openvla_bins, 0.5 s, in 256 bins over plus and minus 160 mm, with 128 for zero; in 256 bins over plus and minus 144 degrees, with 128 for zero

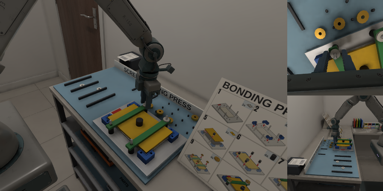R 8 31 703, -7 82 57, 44 54 -72, 31. Base. Camera 1323, 7 -81 -58

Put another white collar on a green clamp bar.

100 95 126 128 134 132 73 128 128 128
